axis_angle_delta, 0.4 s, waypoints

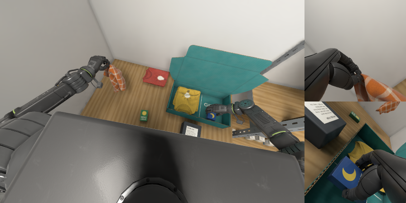R 396 -367 881, 0 1 -100, 13 99 1, 50, tips 13 9 105, 18 71 105, 4 71 105, -11 71 102, -23 70 92. L 474 329 1143, 61 -8 -79, -78 11 -62, 0, tips 13 -37 102, 18 -47 105, 3 -45 104, -11 -42 102, -23 -44 92. Base. Camera 111 10 1576, 40 7 -91, 18 -98 0

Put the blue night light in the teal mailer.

right position: -0.3 -3.4 -3.3; rotation: -0.88 0.16 0.45 0.7; gripper: 3.5; thumb: 0.0 1.9 -0.3; index: 0.0 -0.9 -0.1; middle: 0.0 -0.7 -0.1; ring: 0.0 -0.2 0.0; little: 0.0 0.0 0.0
left position: 0.0 0.0 0.0; rotation: -0.99 0.10 0.07 0.1; thumb: 0.2 -1.4 -0.7; index: -0.1 1.0 -0.3; middle: 0.1 0.2 -0.1; ring: 0.0 -0.1 0.0; little: 0.0 0.0 0.0
base: 0.0 0.0 0.0
